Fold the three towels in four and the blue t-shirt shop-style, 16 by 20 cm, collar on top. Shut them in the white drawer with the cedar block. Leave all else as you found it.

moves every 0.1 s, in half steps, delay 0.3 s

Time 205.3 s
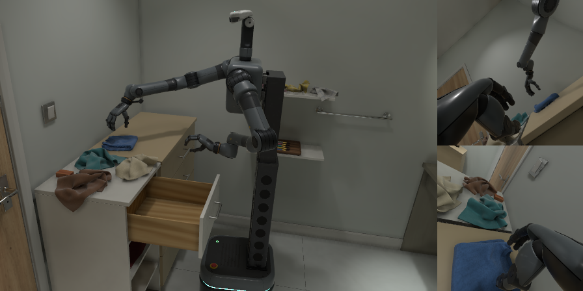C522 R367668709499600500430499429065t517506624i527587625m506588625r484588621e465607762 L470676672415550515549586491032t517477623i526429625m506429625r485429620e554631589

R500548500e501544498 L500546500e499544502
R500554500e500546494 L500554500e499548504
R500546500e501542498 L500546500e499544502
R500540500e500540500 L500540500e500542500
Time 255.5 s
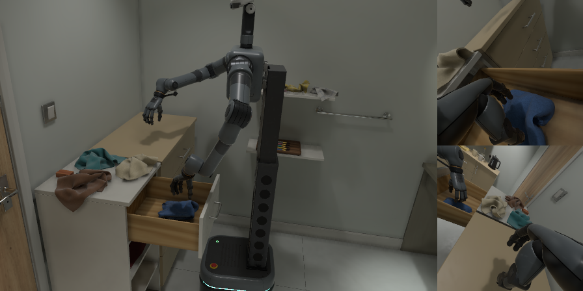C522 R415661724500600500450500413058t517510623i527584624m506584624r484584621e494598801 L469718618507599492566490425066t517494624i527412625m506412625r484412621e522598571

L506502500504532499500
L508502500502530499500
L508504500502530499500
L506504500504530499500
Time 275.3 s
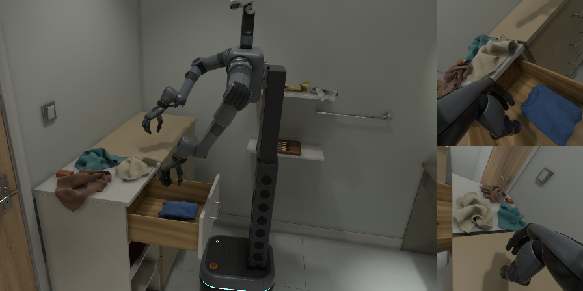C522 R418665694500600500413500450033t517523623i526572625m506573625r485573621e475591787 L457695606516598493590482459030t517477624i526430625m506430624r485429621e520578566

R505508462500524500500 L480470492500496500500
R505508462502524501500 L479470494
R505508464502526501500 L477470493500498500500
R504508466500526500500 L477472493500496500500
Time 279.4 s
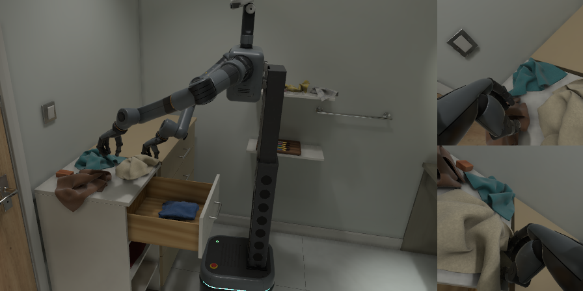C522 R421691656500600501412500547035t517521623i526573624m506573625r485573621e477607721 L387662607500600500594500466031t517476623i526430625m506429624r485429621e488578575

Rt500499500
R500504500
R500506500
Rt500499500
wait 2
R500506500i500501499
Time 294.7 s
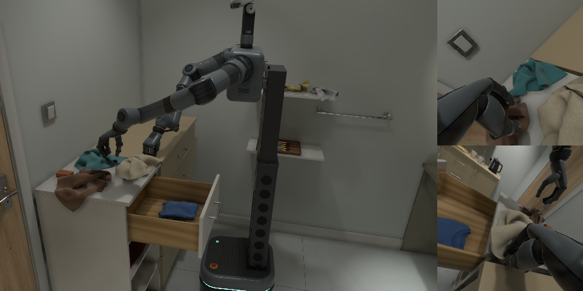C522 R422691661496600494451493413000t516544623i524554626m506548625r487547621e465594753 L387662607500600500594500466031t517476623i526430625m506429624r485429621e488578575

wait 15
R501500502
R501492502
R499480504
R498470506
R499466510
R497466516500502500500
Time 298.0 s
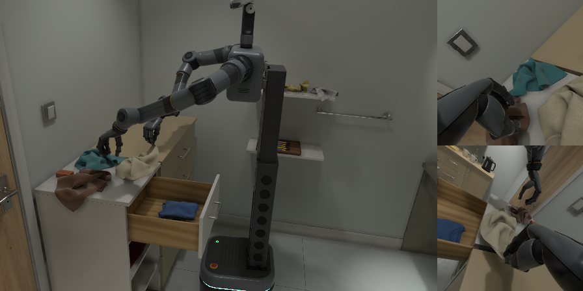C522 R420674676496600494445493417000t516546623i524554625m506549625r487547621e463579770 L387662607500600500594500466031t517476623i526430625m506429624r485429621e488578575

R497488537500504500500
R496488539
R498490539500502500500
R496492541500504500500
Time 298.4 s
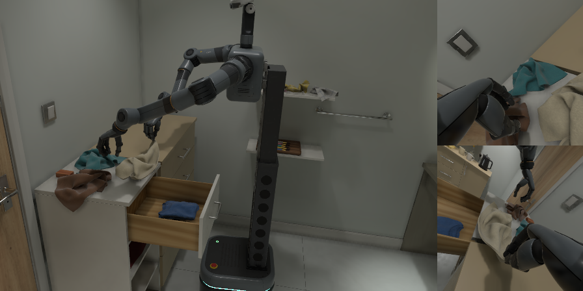C522 R419671683496600495443494418000t516546623i524554625m506549625r487547621e464575776 L387662607500600500594500466031t517476623i526430625m506429624r485429621e488578575

R497496537500504500500e509486519
R498498533e506486514
R498498527501502498500e508494515
R499500518e509500513
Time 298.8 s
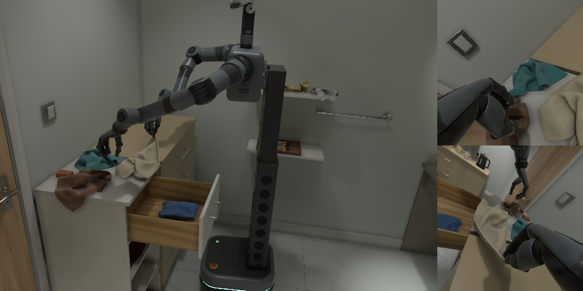C522 R418668691496600495441493420000t516546623i524554625m506549625r487547621e467573783 L387662607500600500594500466031t517476623i526430625m506429624r485429621e488578575

R501500509e501498502
hold
hold
hold
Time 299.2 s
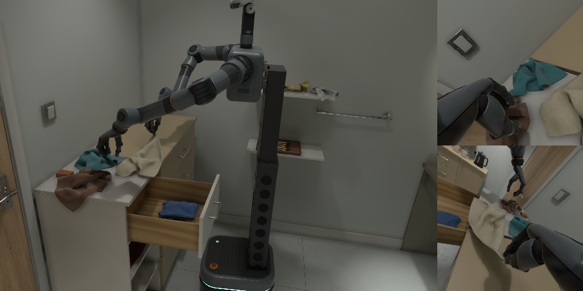C522 R418668698496600495439494421000t516546623i524554625m506549625r487547621e469571786 L387662607500600500594500466031t517476623i526430625m506429624r485429621e488578575

hold
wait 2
L513500498501502502500t500506500i500495500m500495500r500495500
L529500494503506505500
L545502491504508507500
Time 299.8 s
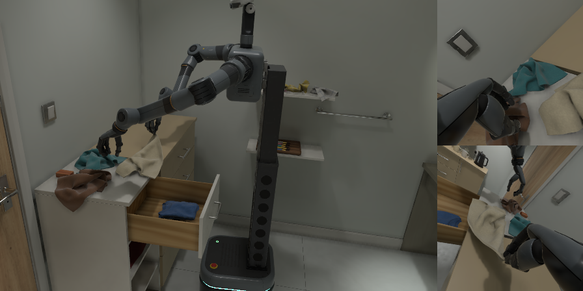C522 R418668699496600495439494421000t516546623i524554625m506549625r487547621e469571786 L387662607500600500594500466031t517476623i526430625m506429624r485429621e488578575

L554504489505510510500
L560506487507512512500
L562510488507514512500
L562512490507514511500
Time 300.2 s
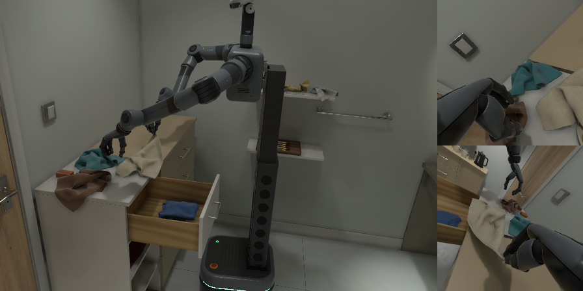C522 R418668699496600495439494421000t516546623i524554625m506549625r487547621e469571786 L392662606497600502593504462040t517482623i526425625m506425625r485425621e492576573

L560514489507514511500
L557518490507514512500
L557520492507514512500
L557520490509512513500
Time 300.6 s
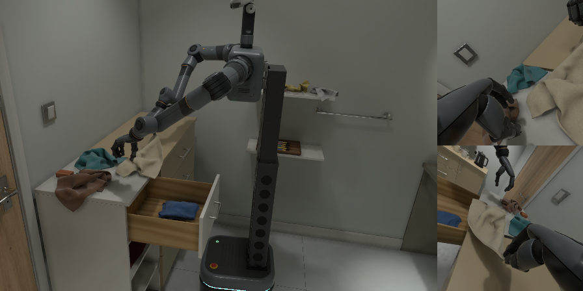C522 R418668699496600495439494421000t516546623i524554625m506549625r487547621e469571786 L403664604489599506588513455041t517482623i526425625m506424625r485424621e502570568

L557520492510510514500
L557526497512508516500
L560532502513508519500
L559538506515508519500
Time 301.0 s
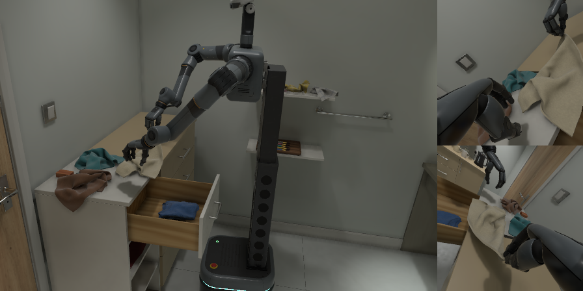C522 R418668699496600495439494421000t516546623i524554625m506549625r487547621e469571786 L416667602480597513581524447041t517482623i526425625m506424625r485424621e507565567

L555544511517506520500
L545546516517506520500
L536550517515506519500
L519556520512504514500
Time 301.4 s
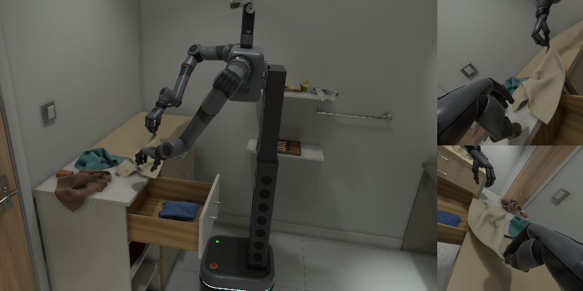C522 R418668699496600495439494421000t516546623i524554625m506549625r487547621e469571786 L430674602467591525572541445041t517482623i526425625m506424625r485424621e511568566

L506560523509502511500
L496550526506502508500
L489536528505500506500
L480518530
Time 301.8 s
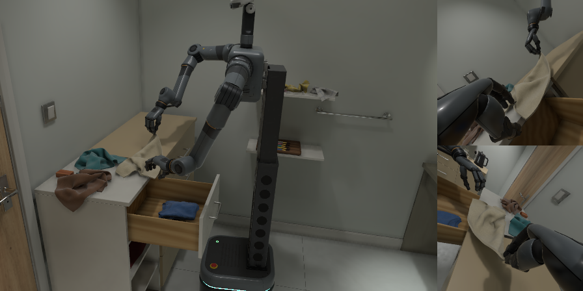C522 R418668699496600495439494421000t516546623i524554625m506549625r487547621e469571786 L437685606456582536564557448041t517482623i526425625m506424625r485424621e512582567

L472504531
L473498527
L480498519
L489500509
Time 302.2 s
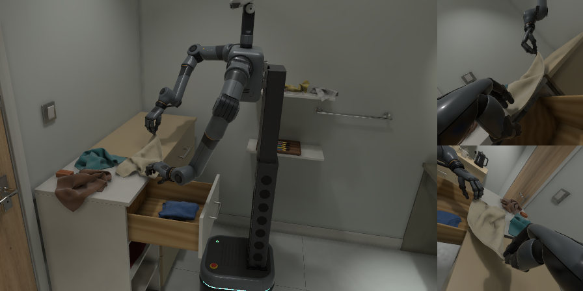C522 R418668699496600495439494421000t516546623i524554625m506549625r487547621e469571786 L435693612453579540560562450041t517482623i526425625m506424625r485424621e511593571

hold
hold
hold
Lt500495500i500505500m500505500r500505500
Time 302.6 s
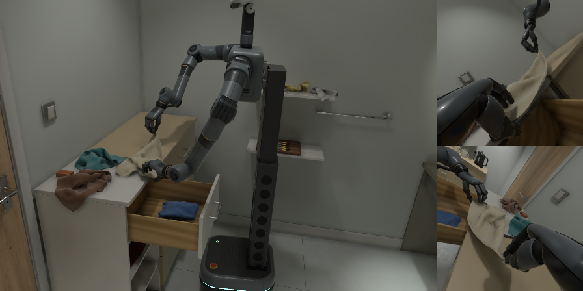C522 R418668699496600495439494421000t516546623i524554625m506549625r487547621e469571786 L430693617453579539561561450041t517482623i526425625m506424625r485424621e509595572

hold
Lt500495500m500505500r500505500
Lt500496500i500504500m500505500r500505500
Lt500497500i500504500m500505500r500505500
Lt500497500i500504500m500505500r500505500
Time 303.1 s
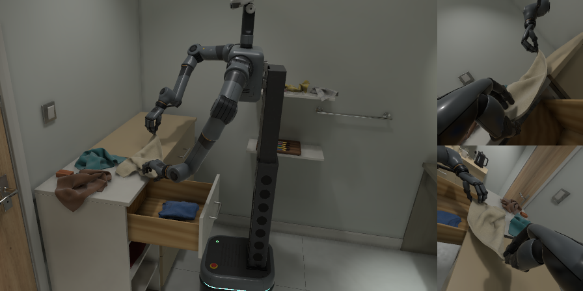C522 R418668699496600495439494421000t516546623i524554625m506549625r487547621e469571786 L430693617453579539561561450035t517479623i526428625m506428625r485428621e509595572

Lt500496500i500505500m500505500r500505500
Lt500496500i500504500m500505500r500505500
Lt500496500i500505500m500505500r500505500
Lt500496500i500505500m500505500r500505500
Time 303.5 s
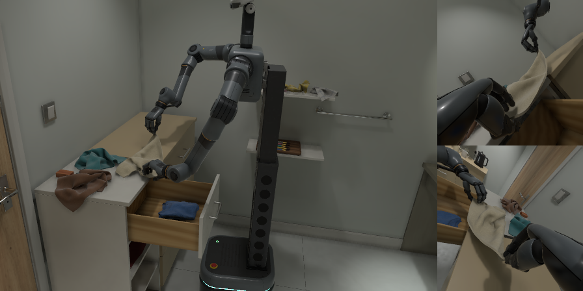C522 R418668699496600495439494421000t516546623i524554625m506549625r487547621e469571786 L430693616453579539561561450026t517475623i525433625m506434625r486434621e509595572

Lt500496500i500505500m500505500r500505500
Lt500496500i500505500m500505500r500505500
Lt500496500i500505500m500505500r500505500
Lt500496500i500505500m500505500r500506500
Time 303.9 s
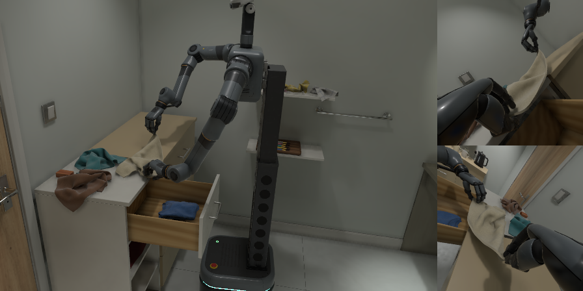C522 R418668699496600495439494421000t516546623i524554625m506549625r487547621e469571786 L430693616453579539561561450015t517471624i525438625m506440625r486440621e509595572

Lt500495500i499505500m500506500r501506500
L500500500t500495500i499506500m500506499r501506500
Lt500495500i499506499m500507499r500505500
Lt500494500i499507499
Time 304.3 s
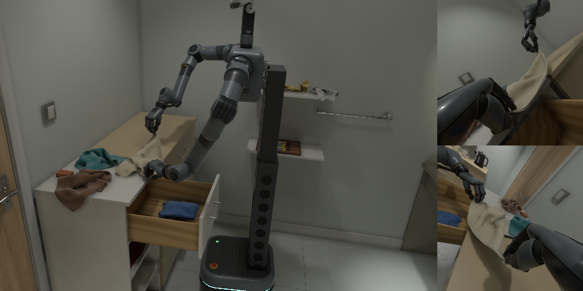C522 R418668699496600495439494421000t516546623i524554625m506549625r487547621e469571786 L430693617453579539561562450005t517466624i524444625m506445625r487446621e509595572

Lt500492499i500504499m500502499
Lt500491498i499507498m500504498
Lt501483495i499512496m500507497
Lt502477491i499516494m500510496
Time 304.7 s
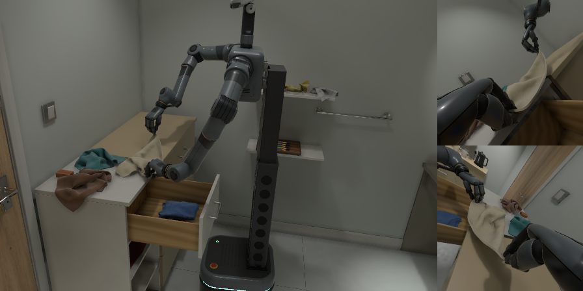C522 R418668699496600495439494421000t516546623i524554625m506549625r487547621e469571786 L430692617452579539560562450000t517464625i524447626m506448626r487452622e509595572

Lt503476490i499516493m500510495
hold
hold
hold
hold
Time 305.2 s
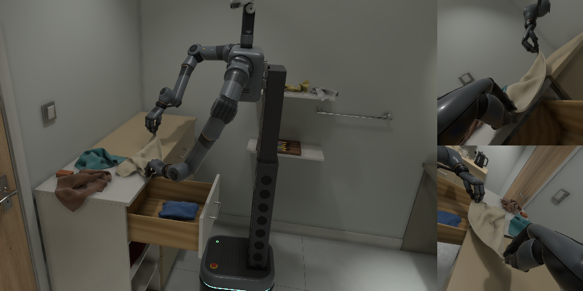C522 R418668699496600495439494421000t516546623i524554625m506549625r487547621e469571786 L430692617452579539560562450000t517463625i524448625m506449626r487452621e509595572

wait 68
R498498499500502500500 L500500500497502495500
R500498500499504502500 L498492501494502492500
R499496502499504502500 L494486505491504489500
R501494504500504500500 L489478507487504488500
R502492507500504500500 L487472509486504485500
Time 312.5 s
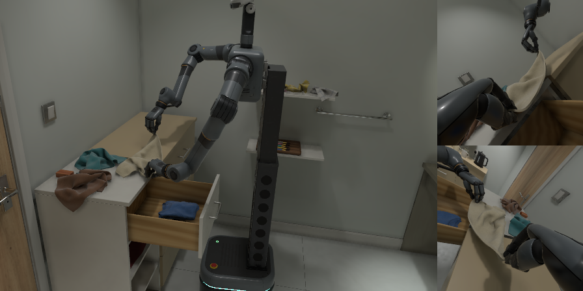C522 R418668699496600495439494421000t516546623i524554625m506549625r487547621e469571786 L430692617454579539561561449000t517462624i524447626m506449626r487453621e509594572

R501492509500506500500 L489470509486506483500
R501490509500506500500 L488470511486506483500
R501488509500506500500 L486470510486504483500
R500486508500508500500 L484470512484502483500
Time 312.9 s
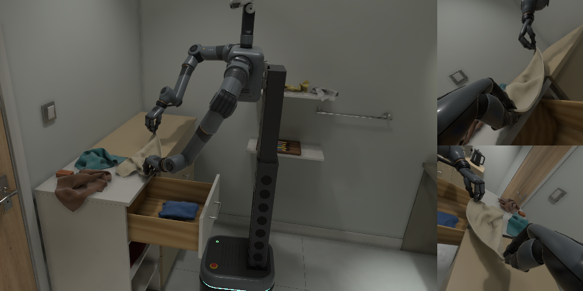C522 R418667699495600495436493423000t516546623i524554625m506549625r487547621e470571787 L428688618462587533565550442000t516463624i524447625m506449626r487453621e508587569

R499486510500508500500 L484470512484502483500
R498482514500508500500 L483468514484500483500
R499480516501508498500 L481468515484498485500
R499480518501508498500 L483470516484500485500
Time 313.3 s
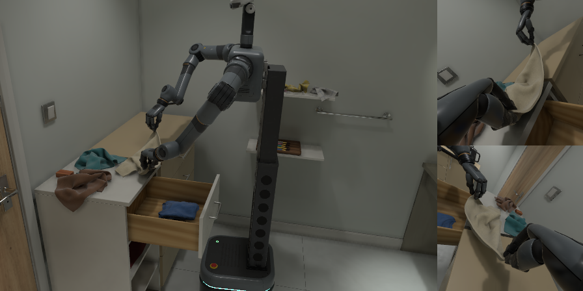C522 R418664701495600495432493427000t516546623i524554625m506549625r487547621e471570789 L425682620475594524568535436000t516463624i524448625m506450626r487453621e506579568

R500480521502508501500 L483468516484500483500
R497476522502508501500 L480464517484500483500
R497474522501508498500 L480466519484498485500e482496505
R499476523501510498500 L481464519487498488500i499515494e484502505
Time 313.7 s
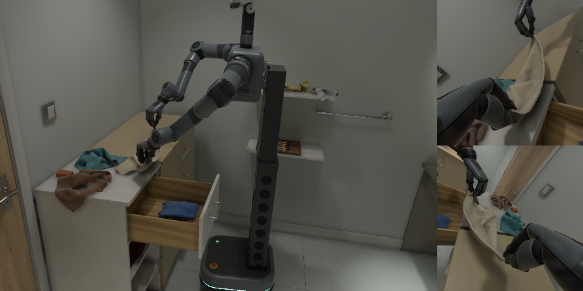C522 R418660705496600495428494431000t516546623i524554625m506549625r487547621e473566792 L422676622487598512572518433000t516463624i524448625m506450625r487453621e505576568

R499474523501510498500 L481462519490498491500
R501472525502510499500 L482458524494496494500
R502470526502512499500e512466508 L482456526497496495500
R502468528501512496500 L484454526497496497500
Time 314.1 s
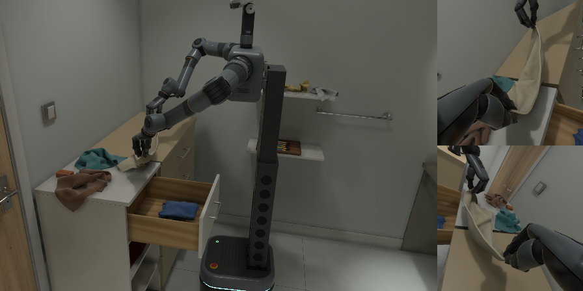C522 R417655710496600497423494436000t516546623i524554625m506549625r487547621e475562795 L418668626499600501574502432000t516463624i524448625m506450625r487453621e501575569

R499464529501512496500 L482450530497496497500
R501464530501512498500 L482450532499496498500
R503466532502512499500 L483452535499496498500
R502464534502510499500 L485452535497496497500
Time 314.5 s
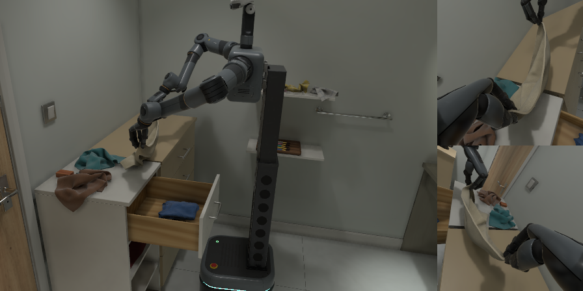C522 R417648716497600498418496443000t516546623i524554625m506549625r487547621e479554797 L414659631503600498575496434000t516464625i524449625m506451625r487453621e498574570

R502464534501510496500 L485452535497496497500
R504466535501512496500 L487454536497496497500
R504466535502512499500 L489456536
R503468537502510499500e529472513 L491458535500498500500
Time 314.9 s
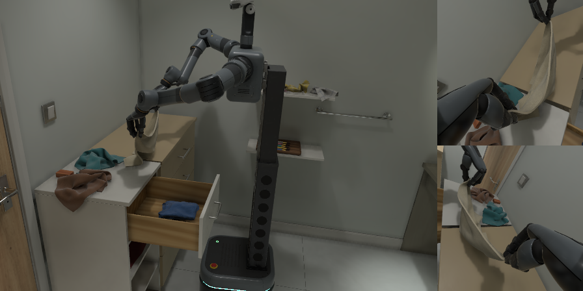C522 R417641723498600499413498450000t516546623i524554625m506549625r487547621e484548801 L410648638505600496577494437000t516464625i524449625m506451625r487453621e494574572

R503470539501508498500e531472514 L493458536502496501500
R503470539500508500500e533478514 L493460537501498502500
R504468541500508500500e537482516 L495462538501498502500
R505470544500508500500e541484517 L496462541503498503500
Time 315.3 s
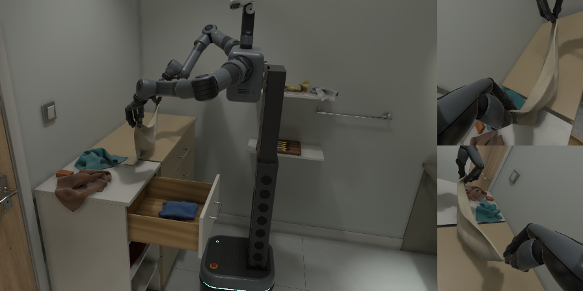C522 R418634729499600500410499457000t516546623i524554625m506549625r487547621e490542804 L408640645507600495579492439000t516464625i524449625m506451625r487453621e489574574

R505470544500508500500e542492519 L495460542503498505500
R505470545500508500500e545500522 L497462543
R504470547500508500500 L499462546501498502500
R506472548500508500500 L498464547503498503500
